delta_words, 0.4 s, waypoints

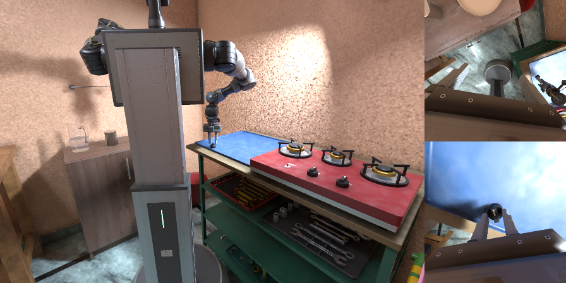R -6 394 1245, 0 100 -1, 98 0 -22, 30. L -412 44 1389, 0 100 0, 100 0 3, 110. Base. Camera 436, -1 30 95, 100 2 0

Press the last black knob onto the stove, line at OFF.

R down 8 tipaway 1 close 30 L right 0 B500500499
